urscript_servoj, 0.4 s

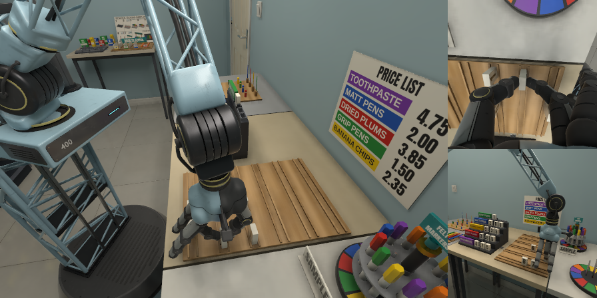R joints -17 42 -39 113 46 39 104, 655 -139 63, 4 2 -100, -91 -41 -5, 9, tips 0 -17 175, 30 114 165, 0 15 178, -30 110 169. Torso joints 546. Base. Camera 748 -404 525, -23 76 -61, 96 27 -3
servoj([-0.2908, 0.7303, -0.6815, 1.9808, 0.7949, 0.6734, 1.8149])
rq_move(240)
set_thumb([0.000, -0.017, 0.175])
set_index([0.030, 0.114, 0.165])
set_middle([0.000, 0.015, 0.178])
set_ring([-0.030, 0.110, 0.169])
set_torso([0.546])
set_base([0.000, 0.000, 0.0000])

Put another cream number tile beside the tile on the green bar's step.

servoj([-0.4194, 0.6593, -0.7470, 1.9913, 0.7248, 0.7353, 1.9448])
rq_move(255)
set_thumb([0.000, -0.008, 0.172])
set_index([0.030, 0.102, 0.174])
set_middle([0.000, 0.001, 0.172])
set_base([0.000, 0.000, -0.0001])
